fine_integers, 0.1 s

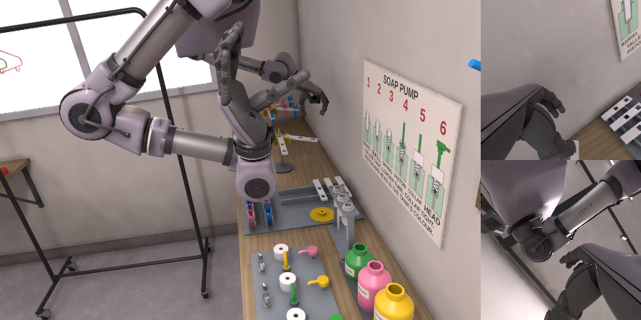R 70 -301 657, 60 -28 75, -75 12 65, 96, tips 15 -12 123, 26 105 124, 5 106 125, -16 106 122, -40 102 103. L 319 429 291, 0 0 -100, -100 10 0, 50, tips 15 -14 125, 23 -79 125, 5 -79 126, -11 -40 66, -27 -38 59. Base. Camera -4 -820 747, 1 90 -44, 99 -8 -14
7039,-30141,65713,7021,3467,12765,9600,1504,-1209,12305,2592,10548,12442,500,10636,12531,-1610,10622,12173,-3973,10204,10318,31904,42909,29068,21111,-23256,-12,5035,1524,-1407,12459,2343,-7942,12540,500,-7943,12582,-1129,-3989,6609,-2704,-3754,5915,0,0,0

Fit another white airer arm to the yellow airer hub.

7026,-30139,65692,7020,3470,12765,9600,1499,-1201,12307,2592,10539,12445,500,10631,12533,-1610,10615,12175,-3972,10200,10320,31885,42811,28968,21114,-23254,-6,5052,1531,-1431,12458,2342,-7878,12540,500,-7902,12575,-1132,-3988,6618,-2707,-3753,5924,19,23,-2
